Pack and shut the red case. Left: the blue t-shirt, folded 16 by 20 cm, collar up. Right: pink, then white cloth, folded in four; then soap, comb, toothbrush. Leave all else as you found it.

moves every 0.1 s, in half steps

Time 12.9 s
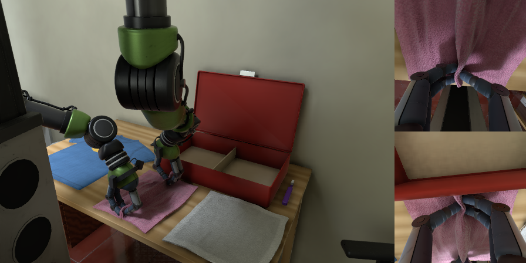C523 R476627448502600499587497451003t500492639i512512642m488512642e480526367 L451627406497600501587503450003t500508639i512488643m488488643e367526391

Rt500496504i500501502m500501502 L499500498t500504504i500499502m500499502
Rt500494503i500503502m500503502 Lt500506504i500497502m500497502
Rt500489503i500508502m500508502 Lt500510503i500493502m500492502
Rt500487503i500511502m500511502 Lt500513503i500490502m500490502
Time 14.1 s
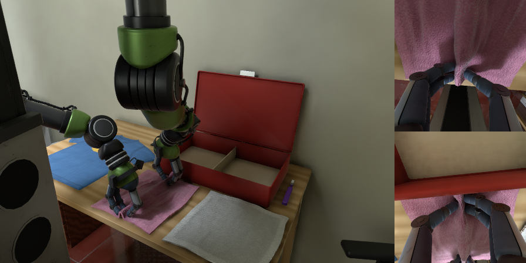C523 R476627448502600499587497451006t500490641i512513643m488513644e480526367 L451627406498600501587503450011t500512642i512485644m488484644e367526391

Rt500509497i500492498m500491498 Lt500484494i500514496m500514496
Rt500501501i500498501m500497501 Lt500494498i500506499m500507499
Rt500498502i500500501m500500501 Lt500499501i500502501m500502501
Rt500498502i500500501m500500501 Lt500500501m500501501
Rt500498502i500501501m500501501 Lt500501502i500500501m500500501
Rt500501500i500499500m500499500 Lt500497500i500503500m500503500
Rt500503500i500497500m500497500
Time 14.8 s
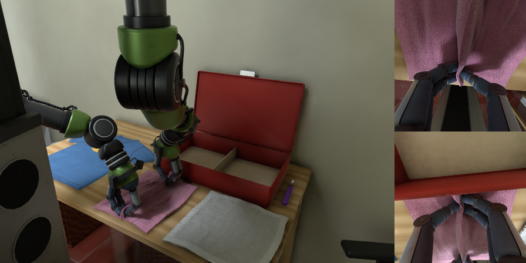C523 R476627448502600499587497451004t500490643i512511644m488511645e480526367 L451627406498600501587503450003t500509642i512489645m488489645e367526391

Rt500509497i500493498m500493498 Lt500490496i500509497m500508497
Rt500513494i500489496m500489496 Lt500488494i500511496m500510496
Rt500517491i500486494m500486494 Lt500484492i500514494m500514494
Rt500517491i500485494m500485494 Lt500483491i500515494m500515494
hold
Rm500485494 Lt500483491
Rt500517491
Li500515493
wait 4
R499496498 L499496498
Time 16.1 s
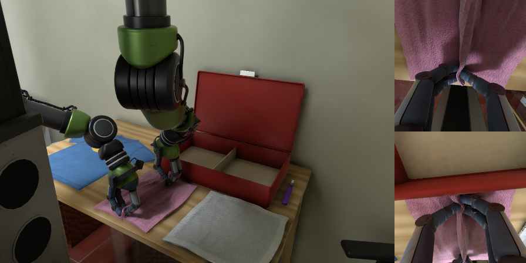C523 R476627448502600499587497451000t500493642i512509644m488509645e480526367 L451627406498600501587503450001t500508642i512490645m488491644e367526391

R499490498 L499492498
R499480498m500485493 L499480498
R500468500i500486494 L499470498
R500458500 L499458498
